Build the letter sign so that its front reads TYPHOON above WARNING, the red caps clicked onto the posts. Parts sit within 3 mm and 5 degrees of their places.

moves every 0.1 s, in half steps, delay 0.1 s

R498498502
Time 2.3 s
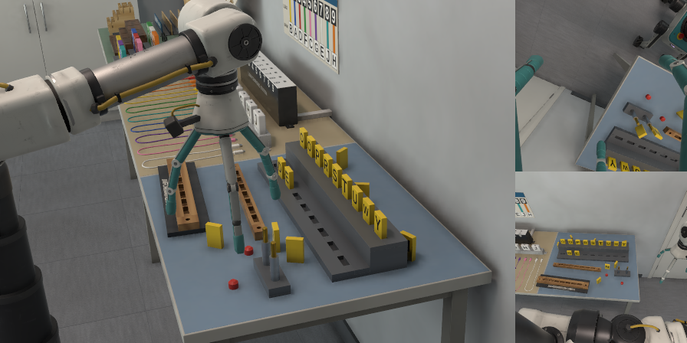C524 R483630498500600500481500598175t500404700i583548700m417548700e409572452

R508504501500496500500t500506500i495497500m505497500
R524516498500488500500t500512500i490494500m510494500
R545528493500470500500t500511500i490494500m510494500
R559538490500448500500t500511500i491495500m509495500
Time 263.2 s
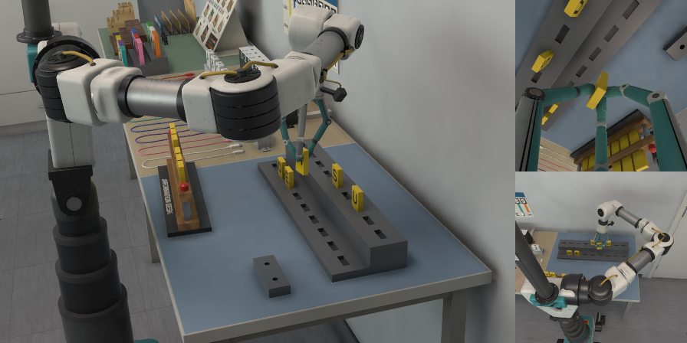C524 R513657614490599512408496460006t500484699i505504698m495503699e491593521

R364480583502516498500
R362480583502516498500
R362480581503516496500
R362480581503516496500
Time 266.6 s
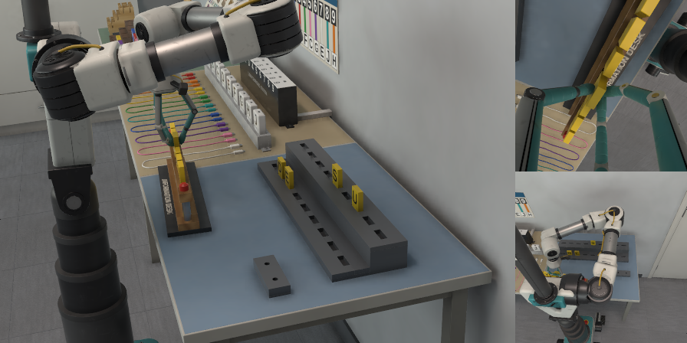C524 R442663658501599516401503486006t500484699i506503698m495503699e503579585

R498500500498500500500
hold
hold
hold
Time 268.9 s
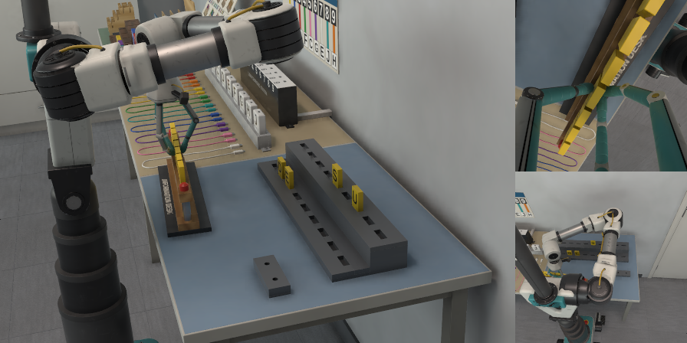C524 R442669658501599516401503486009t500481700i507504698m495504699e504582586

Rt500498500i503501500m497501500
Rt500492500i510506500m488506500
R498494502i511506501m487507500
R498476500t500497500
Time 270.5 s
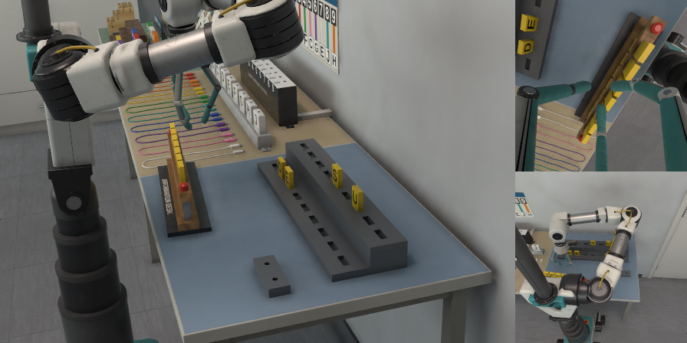C524 R458646647500599510401502485034t500476700i520511700m480512699e502573565

R611486426486500500500
R613492424486500500500
R606498427488500498500
R586506441490500499500
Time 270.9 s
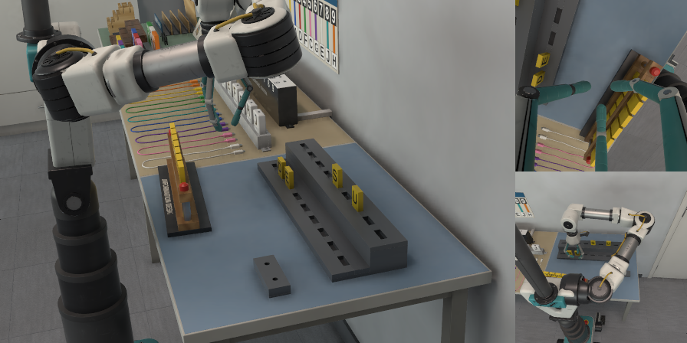C524 R477644634499600503401500485034t500476700i520511700m480512699e500577548

R564510456
R538512475
R520514488
hold
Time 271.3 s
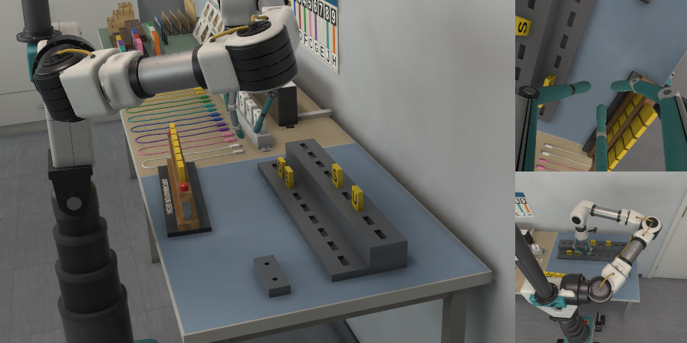C524 R487646626499600500401499485034t500476700i520511700m480512699e498580539

hold
R498500502
hold
hold
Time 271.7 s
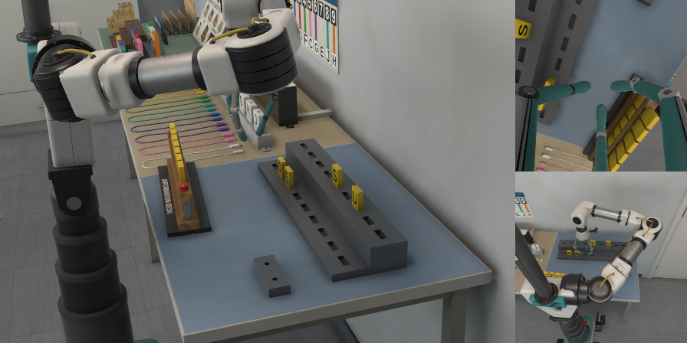C524 R488647626500600500401500485034t500476700i520511700m480512699e498580539

hold
hold
hold
hold
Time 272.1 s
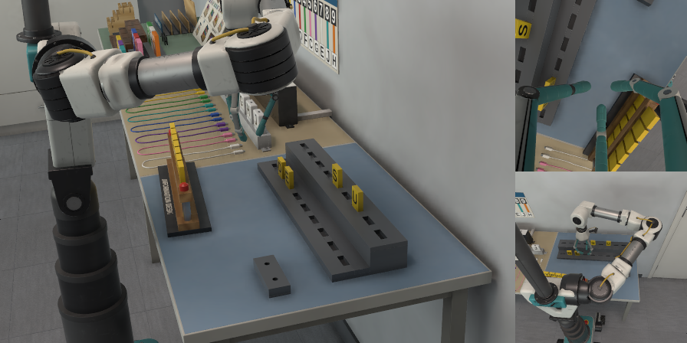C524 R488647626500600500401500485034t500476700i520511700m480512699e498580539

hold
hold
hold
hold
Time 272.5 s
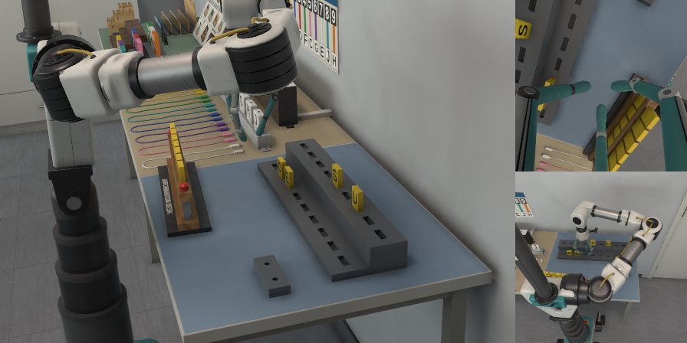C524 R488647626500600500401500485034t500476700i520511700m480512699e498580539

done
